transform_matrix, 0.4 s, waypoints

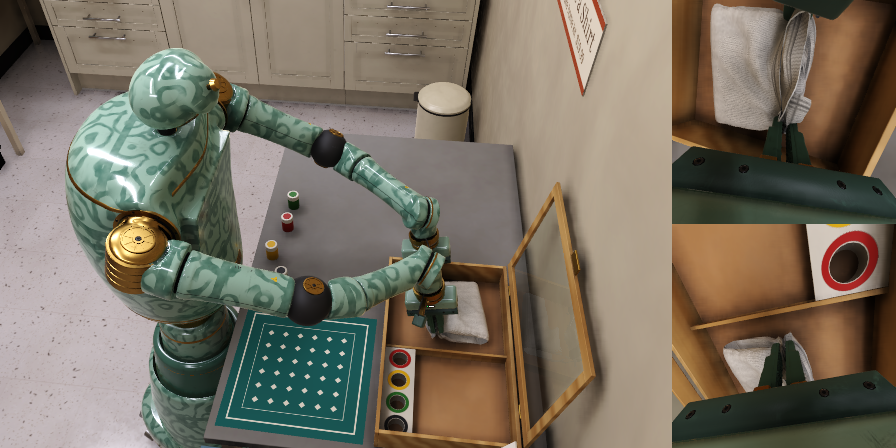R 624 -67 55, 22 -3 -97, -97 1 -22, 7. L 609 64 56, 20 -16 -97, -98 -1 -21, 8. Base. Camera 500 -915 1261, -9 69 -72, 99 11 -1
right matrix: -0.013 -0.975 0.223 0.624 -1.000 0.007 -0.027 -0.067 0.025 -0.223 -0.974 0.055; gripper: 0.007
left matrix: -0.027 -0.978 0.204 0.609 -0.986 -0.007 -0.164 0.064 0.162 -0.206 -0.965 0.056; gripper: 0.008
base: 0.000 0.000 0.000

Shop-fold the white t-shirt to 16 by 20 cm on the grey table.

right matrix: -0.030 -0.861 0.508 0.647 -0.999 0.004 -0.053 -0.068 0.044 -0.509 -0.860 0.180; gripper: 0.004
left matrix: -0.110 -0.860 0.499 0.649 -0.976 -0.002 -0.218 0.066 0.188 -0.511 -0.839 0.178; gripper: 0.005
